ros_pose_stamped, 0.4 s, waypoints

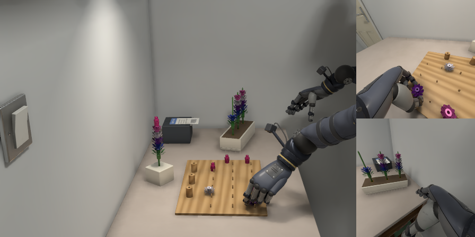R 335 -147 104, 34 37 -86, 78 -63 3, 96, tips 15 -12 123, 21 106 124, 4 106 125, -13 107 122, -28 104 102. L 383 433 26, 38 -19 -91, -44 -90 0, 18, tips 15 -23 124, 16 -69 125, 7 -43 70, -10 -40 62, -21 -39 56. Camera 115 1601 652, 36 -88 -30, -93 -37 -5
right_pose: {position: {x: 0.3353, y: -0.1473, z: 0.1040}, orientation: {x: -0.870, y: -0.418, z: -0.241, w: 0.099}}
right_gripper: {position: 0.0960}
right_thumb: {thumb_x: 0.0150, thumb_y: -0.0121, thumb_z: 0.1231}
right_index: {index_x: 0.0211, index_y: 0.1057, index_z: 0.1242}
right_middle: {middle_x: 0.0039, middle_y: 0.1063, middle_z: 0.1253}
right_ring: {ring_x: -0.0125, ring_y: 0.1067, ring_z: 0.1216}
right_little: {little_x: -0.0282, little_y: 0.1044, little_z: 0.1022}
left_pose: {position: {x: 0.3830, y: 0.4327, z: 0.0258}, orientation: {x: 0.951, y: -0.220, z: 0.212, w: 0.050}}
left_gripper: {position: 0.0180}
left_thumb: {thumb_x: 0.0152, thumb_y: -0.0234, thumb_z: 0.1236}
left_index: {index_x: 0.0156, index_y: -0.0694, index_z: 0.1246}
left_middle: {middle_x: 0.0066, middle_y: -0.0433, middle_z: 0.0702}
left_ring: {ring_x: -0.0099, ring_y: -0.0401, ring_z: 0.0621}
left_little: {little_x: -0.0209, little_y: -0.0393, little_z: 0.0556}

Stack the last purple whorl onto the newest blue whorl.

right_pose: {position: {x: 0.3353, y: -0.1473, z: 0.1040}, orientation: {x: -0.871, y: -0.417, z: -0.241, w: 0.099}}
right_thumb: {thumb_x: 0.0149, thumb_y: -0.0120, thumb_z: 0.1231}
right_index: {index_x: 0.0211, index_y: 0.1056, index_z: 0.1243}
left_pose: {position: {x: 0.3832, y: 0.4319, z: 0.0436}, orientation: {x: 0.951, y: -0.220, z: 0.212, w: 0.050}}
left_gripper: {position: 0.0032}
left_thumb: {thumb_x: 0.0162, thumb_y: -0.0329, thumb_z: 0.1217}
left_index: {index_x: 0.0164, index_y: -0.0609, index_z: 0.1229}
left_middle: {middle_x: 0.0066, middle_y: -0.0433, middle_z: 0.0648}
left_ring: {ring_x: -0.0098, ring_y: -0.0410, ring_z: 0.0570}
left_little: {little_x: -0.0208, little_y: -0.0399, little_z: 0.0520}
